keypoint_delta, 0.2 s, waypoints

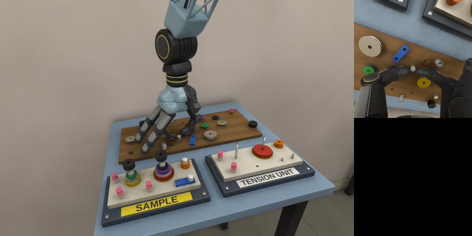R -23 360 510, -5 100 -2, -88 -5 -47, 12, tips 0 -19 158, 30 125 157, 0 16 160, -30 124 157. Base. Camera 382, -4 50 87, 100 8 0

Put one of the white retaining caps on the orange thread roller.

R500500500490499495510500506t500504500i500501500m500493500r500500500 B499500500
